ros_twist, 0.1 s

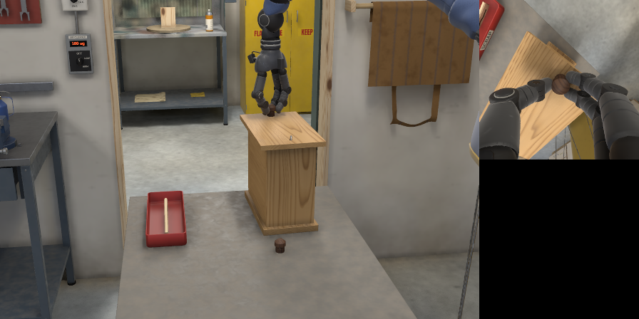R 721 -331 301, -1 2 -100, -66 -75 -1, 18, tips 0 -21 176, 15 20 178, -15 19 177. Base. Camera 668 1509 797, 8 -94 -34, -100 -8 -1

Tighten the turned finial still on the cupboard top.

twist: {linear: {x: 0.004, y: -0.001, z: 0.001}, angular: {x: 0.01, y: 0.03, z: -1.84}}
gripper: {position: 0.003}
thumb: {thumb_x: 0.000, thumb_y: 0.000, thumb_z: 0.000}
index: {index_x: 0.000, index_y: 0.000, index_z: 0.000}
middle: {middle_x: 0.000, middle_y: 0.000, middle_z: 0.000}
cmd_vel: {linear: {x: 0.000, y: 0.000}, angular: {z: 0.00}}
